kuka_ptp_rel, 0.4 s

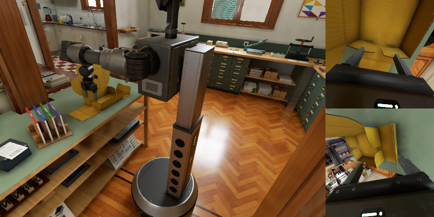R joints 78 43 -92 79 -53 27 130, 582 -220 930, 0 67 -74, 0 -74 -67, 100. L joints 92 9 -115 72 -67 9 65, 589 123 888, 1 1 -100, -100 1 -1, 84. Torso joints 776. Base. Camera -362 818 1479, 40 -76 -52, -87 -49 5

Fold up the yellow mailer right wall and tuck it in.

R: PTP_REL {A1 -5.64, A2 -5.39, A3 -2.12, A4 -5.26, A5 5.91, A6 -2.12, A7 -1.48}
L: PTP_REL {A1 -0.08, A2 0.00, A3 -0.01, A4 0.06, A5 0.05, A6 -0.12, A7 0.07}
L: GRIP(85.6)
SET_torso({t1 1.1})
